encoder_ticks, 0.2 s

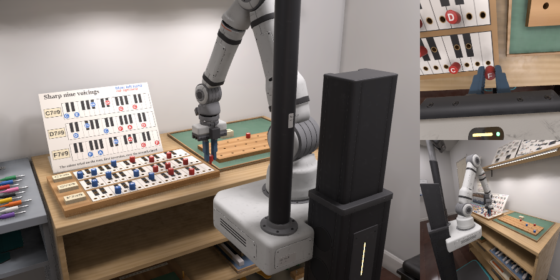R joints -14 15 137 -1 29 13, 394 80 71, -1 -1 -100, 3 -100 1, 17. Torso joints 495. Base. Camera -757 701 586, 83 -45 -33, -48 -88 -2
1893,2213,3609,2041,2375,2191,17,495,0,0,2048

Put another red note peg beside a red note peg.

1886,2232,3612,2048,2351,2192,0,495,0,0,2048
